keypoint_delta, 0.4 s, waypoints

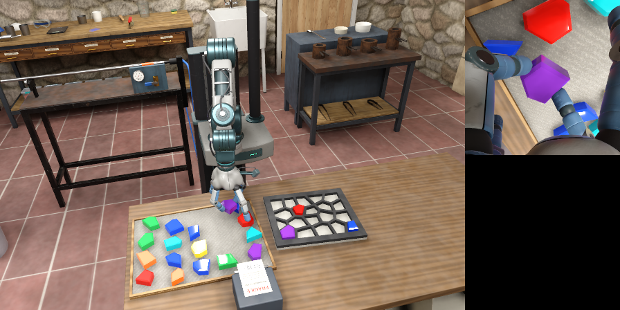R -56 844 971, 0 100 0, -77 0 -64, 40, tips 0 -30 156, 98 0 155, 0 29 158, -98 0 156. Base. Camera 1729, -3 55 83, 100 5 0

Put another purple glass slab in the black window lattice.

R586500495471499506531500497t500519492i499500500m500468483r500500500 B500500501
